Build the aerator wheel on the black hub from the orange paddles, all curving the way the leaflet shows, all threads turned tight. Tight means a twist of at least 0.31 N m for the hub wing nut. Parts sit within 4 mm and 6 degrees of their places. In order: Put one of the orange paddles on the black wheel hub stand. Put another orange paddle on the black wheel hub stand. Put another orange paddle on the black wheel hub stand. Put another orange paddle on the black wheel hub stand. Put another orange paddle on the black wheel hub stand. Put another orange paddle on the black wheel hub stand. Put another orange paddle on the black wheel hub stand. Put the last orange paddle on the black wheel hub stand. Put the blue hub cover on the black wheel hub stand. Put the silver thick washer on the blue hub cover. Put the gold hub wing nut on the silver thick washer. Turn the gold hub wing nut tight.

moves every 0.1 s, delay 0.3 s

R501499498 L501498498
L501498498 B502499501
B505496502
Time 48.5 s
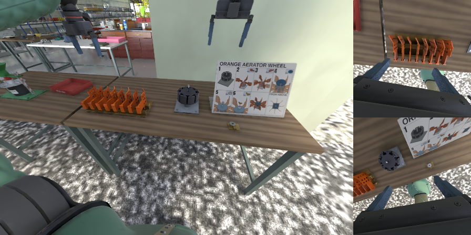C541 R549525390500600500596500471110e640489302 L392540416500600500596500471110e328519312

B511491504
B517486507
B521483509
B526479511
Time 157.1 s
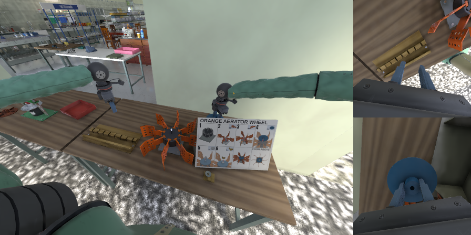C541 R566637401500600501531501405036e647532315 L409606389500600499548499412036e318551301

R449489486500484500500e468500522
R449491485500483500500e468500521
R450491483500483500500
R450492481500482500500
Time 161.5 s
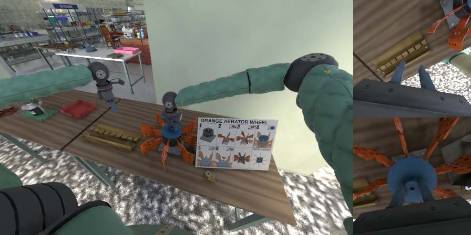C541 R493639377500600500596500471036e605535340 L410606389500600499548499412036e319551302

R501504499500500500519
hold
hold
hold
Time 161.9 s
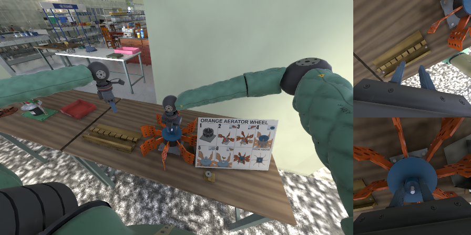C541 R493643377500600500596500471036e605538341 L410606389500600499548499412036e319551302

hold
R501493498e497499501
R501485498e498494500
R501477498e499490499
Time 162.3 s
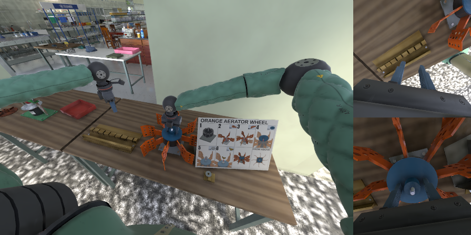C541 R493644377500600500596500471055e604539341 L410607389500600499548499412036e319551302

R502472496
R506475489
R513482481500499500500
R522489471
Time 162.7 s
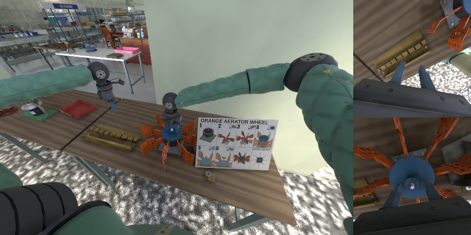C541 R493637377500600500596500471055e605535340 L410606389500600499548499412036e319551302

R530494465
R537500461e531496485
R540505462e534499483
R541510464e535502482
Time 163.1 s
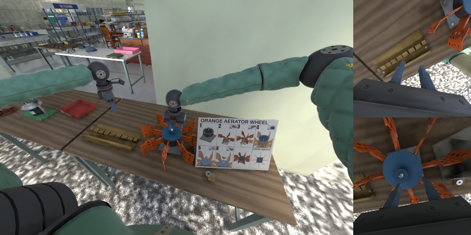C541 R500631368500600500596500472055e612529337 L410606389500600499548499412036e319551302

R540512467499501500500
R541515469
R540518469500502500500
R539522468e532512480
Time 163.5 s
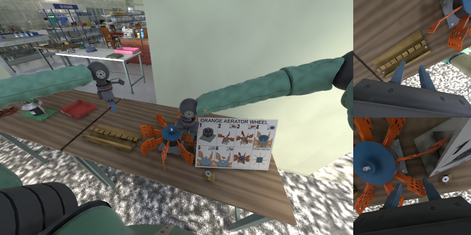C541 R516634353500600500596501472055e627527329 L410606389500600499548499412036e319551302

R536523468e526512482
R533526466
R529528465
R522527468500499500500
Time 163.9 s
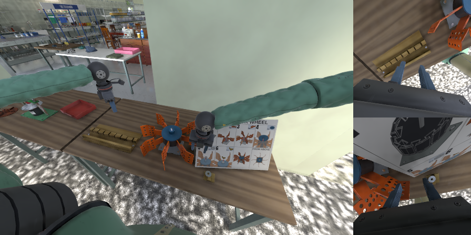C541 R532642340499600500595501470055e642531319 L410606389500600499548499412036e318551302

R516526472
R509522481
R505518489500499499500e497512504
R502512496
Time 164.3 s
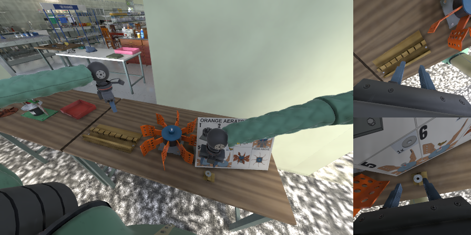C541 R543654327499600500596501471055e652538312 L410606389500600499548499412036e318551302

R501508498
hold
hold
hold
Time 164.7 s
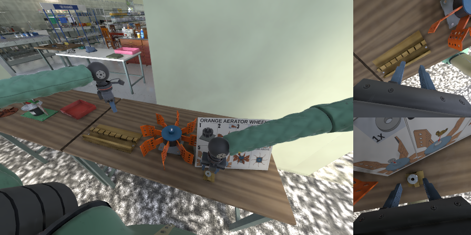C541 R545662323500600500596500472055e653544312 L410606389500600499548499412036e318551302

R500505498
R499511497500500501500
R500516497
R501516499
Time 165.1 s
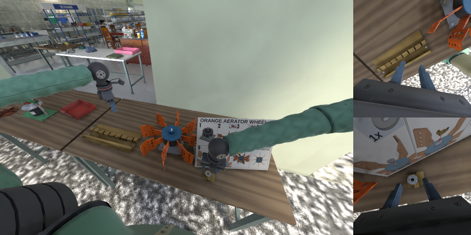C541 R545662323500600500596500472055e653545312 L410606389500600499548499412036e318551302

R501514499
R501509499
hold
R500500498
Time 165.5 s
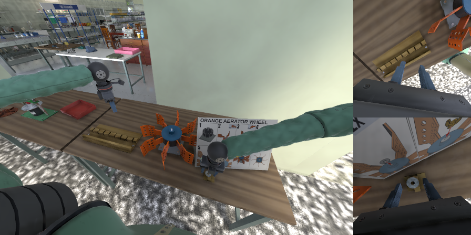C541 R545669323499600500596501472055e653550312 L410606389500600499548499412036e318551302

R500499498500500500460
R500499499500500500460
R501499499500500500460
R501499499500500500460
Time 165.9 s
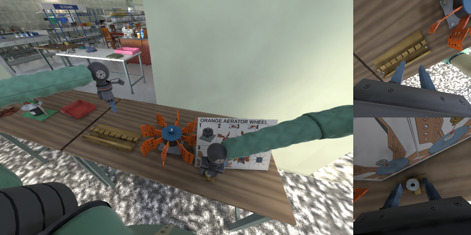C541 R544671323499600500596501472055e653552313 L410606389500600499548499412036e318551302

R500499499500500500467
hold
R499498499
R499493499
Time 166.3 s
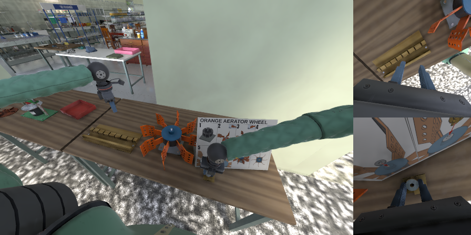C541 R545671323500600500596500472032e653552313 L410606389500600499548499412036e318551302

R498485501e500487501
R497473507500501501500
R495465513500502500500
R488461521500502500500
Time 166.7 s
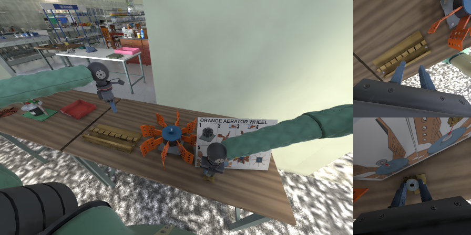C541 R545669322500600500596500472032e653551313 L410606389500600499548499412036e318551302

R479460528500502500500e481474514
R472462531e474477519
R467464530e471480521
R465468529e468485522
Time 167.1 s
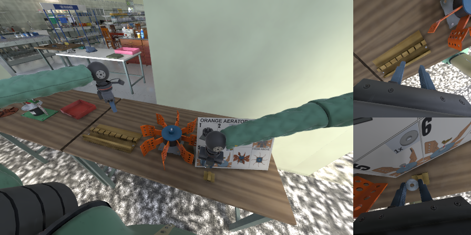C541 R541655330499600500595500470032e651542313 L410606389500600499548499412036e318551302

R463470529e467488522
R463474531501499500500e466491522
R463477533e464495522
R463480537500499501500e463498522
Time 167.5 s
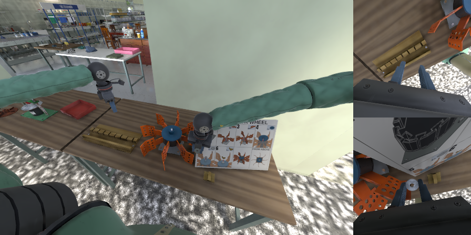C541 R527641343500600499595500469032e640532321 L410607389500600499548499412036e319551302

R463484539500499501500
R465488539
R465491538501499500500
R467494533
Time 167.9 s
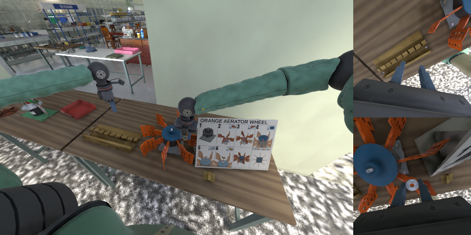C541 R513633356500600499595500470032e626528330 L410606389500600499548499412036e319551302

R472498525e467508515
R482504515e475509511
R492508506
R498509501
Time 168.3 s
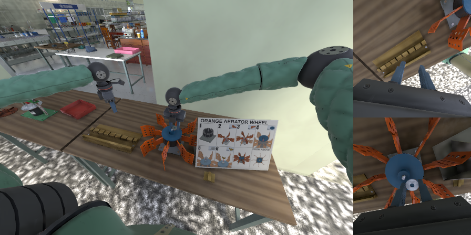C541 R496630374500600499596500471032e611530337 L410607389500600499548499412036e319551302

R501506499
R501503498
hold
hold
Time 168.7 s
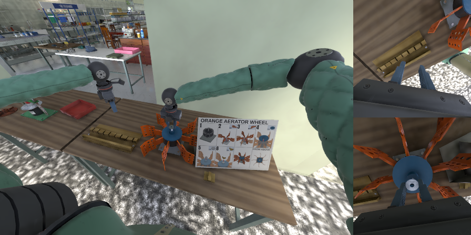C541 R493633377500600500596500471032e606532340 L411606389500600499548499412036e319551302

hold
R501498499
hold
hold
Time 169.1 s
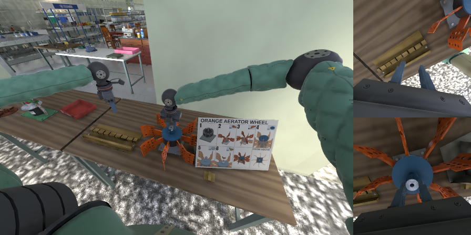C541 R493634377500600500596500471032e605533340 L410606389500600499548499412036e319551302

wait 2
R501499499
R502501498
R502502498
R501503498
R500503499
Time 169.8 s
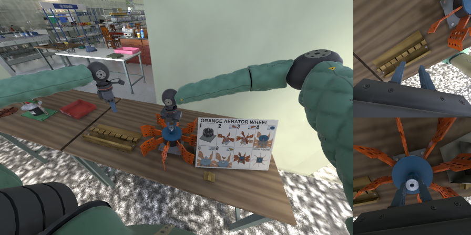C541 R493634377500600500596500471032e606533340 L410606389500600499548499412036e319551302

R500503499
hold
hold
hold
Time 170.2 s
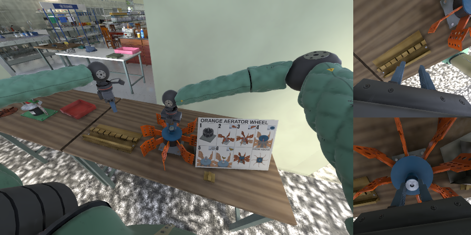C541 R493635377500600500596500471032e606534340 L410606389500600499548499412036e319551302

R501502499
R501505499
R501506499
R500505499
